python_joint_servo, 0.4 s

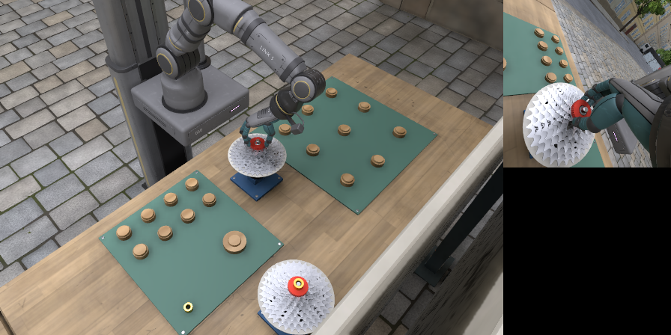R joints -5 28 -1 85 -18 100 151, 430 -38 157, 0 -1 -100, -82 -58 1, 32, tips 13 18 104, 20 61 105, 5 62 105. Torso joints 503. Base. Camera 915 -550 892, -45 46 -77, 70 71 1
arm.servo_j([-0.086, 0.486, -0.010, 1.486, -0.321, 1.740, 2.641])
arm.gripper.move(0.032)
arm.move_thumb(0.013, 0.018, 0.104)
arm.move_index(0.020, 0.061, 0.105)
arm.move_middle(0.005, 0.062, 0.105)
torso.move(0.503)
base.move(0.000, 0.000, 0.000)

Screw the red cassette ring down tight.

arm.servo_j([-0.079, 0.501, -0.022, 1.463, -0.275, 1.763, 2.699])
arm.gripper.move(0.017)
arm.move_thumb(0.015, 0.049, 0.092)
arm.move_index(0.019, 0.043, 0.100)
arm.move_middle(0.005, 0.044, 0.098)
